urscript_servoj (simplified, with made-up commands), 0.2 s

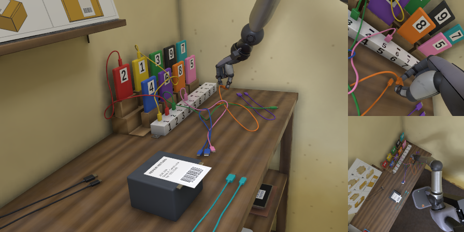R joints 25 121 76 92 -62 9 32, 106 -659 86, 4 2 -100, 39 -92 0, 4, tips 12 28 104, 13 52 105, 6 37 53, -8 36 47. Torso joints 827. Base. Camera 604 296 419, -28 -88 -38, -94 33 -8
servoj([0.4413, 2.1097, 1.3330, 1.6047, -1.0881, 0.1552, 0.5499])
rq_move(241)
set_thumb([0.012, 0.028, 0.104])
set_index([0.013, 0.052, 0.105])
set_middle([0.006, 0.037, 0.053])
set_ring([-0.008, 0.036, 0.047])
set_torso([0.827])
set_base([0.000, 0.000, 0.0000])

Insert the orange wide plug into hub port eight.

servoj([0.4265, 2.0969, 1.3424, 1.5934, -0.9354, 0.1726, 0.6280])
rq_move(255)
set_thumb([0.013, 0.034, 0.102])
set_index([0.014, 0.044, 0.103])
set_middle([0.006, 0.037, 0.054])
set_base([0.000, 0.000, -0.0003])
